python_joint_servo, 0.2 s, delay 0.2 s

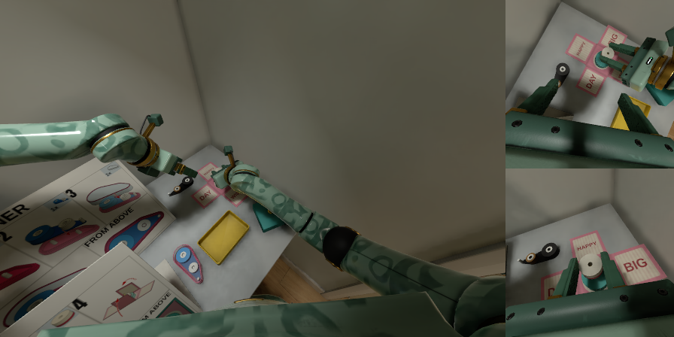R joints 35 0 -50 79 21 -53 -147, 562 91 82, 67 47 -57, 58 -81 1, 35. L joints 106 54 -114 121 -129 62 28, 481 189 204, 40 -23 -89, -51 -86 -1, 97. Torso joints 366. Base. Camera 133 -6 598, 64 -5 -77, -8 -100 0
right.servo_j([0.619, 0.001, -0.871, 1.384, 0.361, -0.931, -2.562])
right.gripper.move(0.035)
left.servo_j([1.853, 0.936, -1.987, 2.111, -2.257, 1.084, 0.486])
left.gripper.move(0.097)
torso.move(0.366)
base.move(0.000, 0.000, 0.000)

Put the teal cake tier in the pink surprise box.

right.servo_j([0.613, 0.000, -0.883, 1.346, 0.335, -0.882, -2.564])
right.gripper.move(0.033)
